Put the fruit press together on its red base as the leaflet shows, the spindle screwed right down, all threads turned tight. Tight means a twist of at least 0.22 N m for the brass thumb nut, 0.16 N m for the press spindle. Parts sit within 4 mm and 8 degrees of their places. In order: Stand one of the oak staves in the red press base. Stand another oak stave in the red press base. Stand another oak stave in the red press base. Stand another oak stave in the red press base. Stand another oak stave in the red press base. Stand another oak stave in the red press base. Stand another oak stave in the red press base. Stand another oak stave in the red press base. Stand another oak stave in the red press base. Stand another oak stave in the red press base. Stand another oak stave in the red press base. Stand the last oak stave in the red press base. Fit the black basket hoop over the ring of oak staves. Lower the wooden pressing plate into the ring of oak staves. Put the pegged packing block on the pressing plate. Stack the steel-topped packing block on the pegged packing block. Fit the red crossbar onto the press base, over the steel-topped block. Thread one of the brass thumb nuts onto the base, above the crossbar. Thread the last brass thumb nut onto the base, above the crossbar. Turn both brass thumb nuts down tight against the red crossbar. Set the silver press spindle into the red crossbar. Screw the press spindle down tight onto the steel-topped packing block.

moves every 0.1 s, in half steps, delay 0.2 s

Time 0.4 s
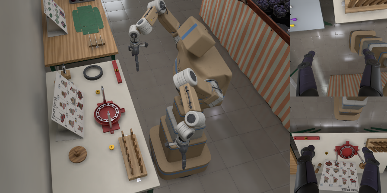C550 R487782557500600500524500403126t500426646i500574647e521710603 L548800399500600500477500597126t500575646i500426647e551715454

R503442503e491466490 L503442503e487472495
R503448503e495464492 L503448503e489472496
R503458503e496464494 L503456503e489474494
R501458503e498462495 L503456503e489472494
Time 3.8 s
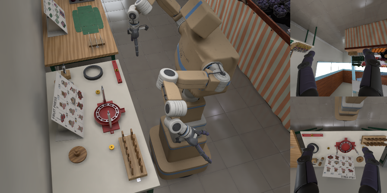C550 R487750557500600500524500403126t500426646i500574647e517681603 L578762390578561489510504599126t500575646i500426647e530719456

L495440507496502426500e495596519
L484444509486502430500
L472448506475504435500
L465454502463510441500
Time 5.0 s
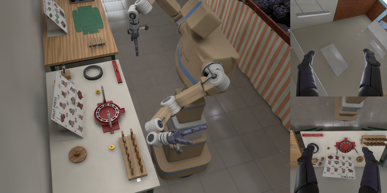C550 R487750557500600500524500403126t500426646i500574647e517681603 L558732387573436474558536573126t500575646i500426647e542781463

L391526533478598455500e619574475
L389544545492600452500e630562468
L392566559508600452500e635546461
L392600575524600447500e639530456
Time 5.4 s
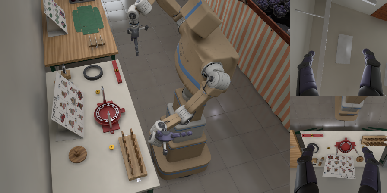C550 R487750557500600500524500403126t500426646i500574647e517681603 L531734392521410462598521504126t500575646i500426647e564799460

L396642587541600438500e641512449
L407678587556592427500e630492438
L425696574561574418500e608474425
L446692557554554414500e576460418
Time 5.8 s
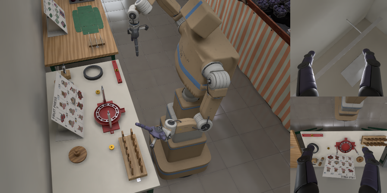C550 R487750557500600500524500403126t500426646i500574647e517681603 L506756406457421456578493437126t500575646i500426647e593806452

L461682547544542408500e550448408
L474656541531536407500e522438402
L484626541514534407500e497426394
L500592540496534409500e475412390
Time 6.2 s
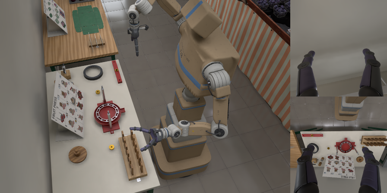C550 R487750557500600500524500403126t500426646i500574647e517681602 L492798419408481465537490408126t500575646i500426647e610799437

L514550531479532421500e462406402
L522518515464530431500e455402415
L526496495456530442500e453406431
L522486483455530455500e453418448
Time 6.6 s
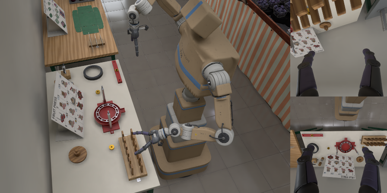C550 R487750557500600500524500403126t500426646i500574647e517681603 L490820426407534484510480402126t500575646i500426647e608783417

L511484483460534465500e452432463
L497488497469536473500e451452477
L484492513481538478500e447466488
L478494524490538481500e446474496
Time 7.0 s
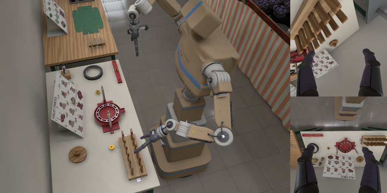C550 R487750557500600500524500403126t500426646i500574647e517681603 L496821425424564487474452416126t500575646i500426647e599766405

L479494526494538481500e445474498
L487492523494536481500e447472499
L494488515493534480500e451468499
L500484506493530480500e455466500
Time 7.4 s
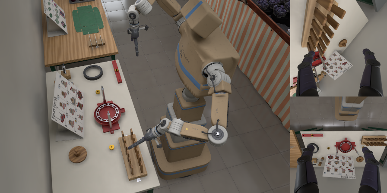C550 R487750557500600500524500403126t500426646i500574647e517681603 L492821427431572497450449430126t500575646i500426647e589759404

L503480499493524480500e457462501
L507476492493522478500e459458501
L511472487493518478500e465456502
L515468482494516481500e469458503
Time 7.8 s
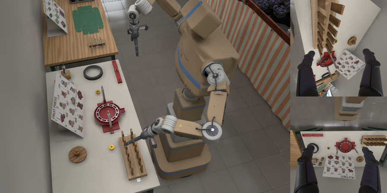C550 R487750557500600500524500403126t500426646i500574647e517681603 L491819429443581508428455446126t500575646i500426647e581752403

L520470482494512481500e473462505
L526472478493510480500e474462505
L531474475493510478500e474460505
L539482472491510477500e480460503
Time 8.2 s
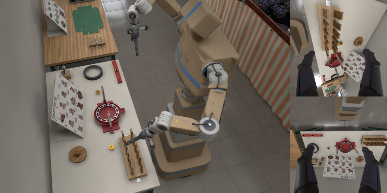C550 R487750557500600500524500403126t500426646i500574647e517681603 L495814425458590511416466459126t500575646i500426647e576743403

L544490470492508476500e481466504
L548500469491508477500e488472504
L549508472491508477500e487480506
L549514472491508479500e490484505
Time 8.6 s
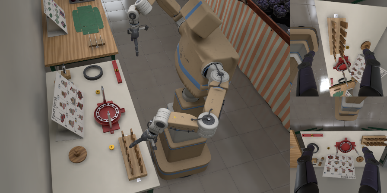C550 R487750557500600500524500403126t500426646i500574647e517681603 L501811420471595509409476466126t500575646i500426647e573735404

L545516477490506481500e490488505
L542514480491506484500e492492503
L539514483495506485500e492494503
L534510485496504488500
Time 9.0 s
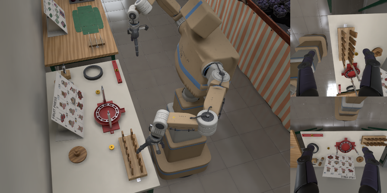C550 R487750557500600500524500403126t500426646i500574647e517681603 L513814412488599504404490472126t500575646i500426647e572731404

L526508488495502490500
L520506493497502492500
L515502495498502495500
L509500499
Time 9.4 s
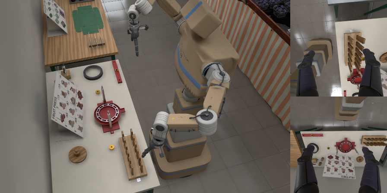C550 R487750557500600500524500403126t500426646i500574647e517681603 L520817409497600501403498476126t500575646i500426647e572731404

L506498502
hold
hold
hold
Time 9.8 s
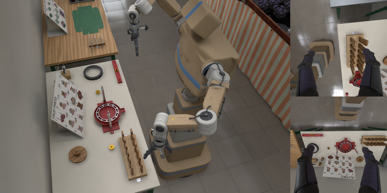C550 R487750557500600500524500403126t500426646i500574647e517682603 L522818407500600500403500476126t500575646i500426647e572731404

hold
hold
L502492505
L504492506
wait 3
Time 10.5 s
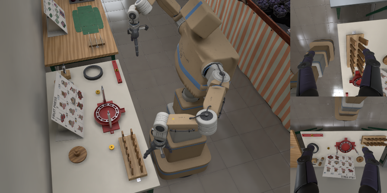C550 R487750557500600500524500403126t500426646i500574647e517682603 L522817408500600500403500477126t500575646i500426647e572731404

B501499500
B505495501
B511488502
B518481503
B524475503
